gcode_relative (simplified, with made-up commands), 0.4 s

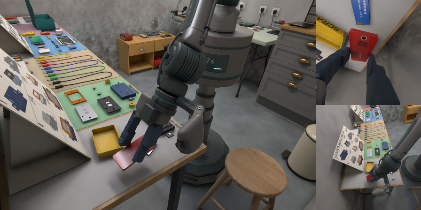R 826 -133 867, 43 -28 -86, 51 86 -3, 47. Base. Camera 1139 -5 1249, -80 -21 -56, -29 96 5

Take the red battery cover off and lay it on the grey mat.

G91 G1 X23.4 Y1.0 Z-33.8 A3.1 B-7.7 C-5.2 S37.4
